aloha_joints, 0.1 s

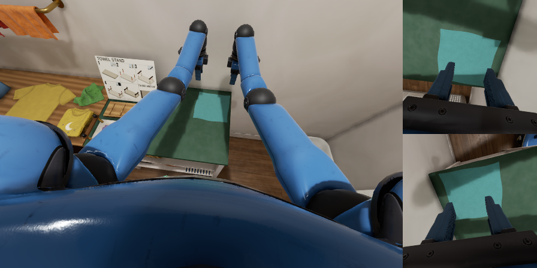R joints -12 64 40 0 -104 -76, 726 -83 276, 0 0 -100, -100 4 0, 51. L joints -9 65 39 0 -104 -83, 733 111 276, 0 0 -100, 100 -4 0, 51. Torso joints 719. Base. Head 8 64. Camera 92 8 824, 43 6 -90, 14 -99 0
[-0.160, 1.127, 0.683, -0.004, -1.810, -1.449, 0.54, -0.203, 1.116, 0.706, -0.001, -1.819, -1.326, 0.54, 0.719, 0.000, 0.000, 0.000, 0.139, 1.118]

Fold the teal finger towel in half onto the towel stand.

[-0.160, 1.135, 0.672, -0.004, -1.807, -1.449, 0.54, -0.203, 1.117, 0.706, -0.001, -1.821, -1.326, 0.54, 0.710, 0.000, 0.000, 0.000, 0.139, 1.118]
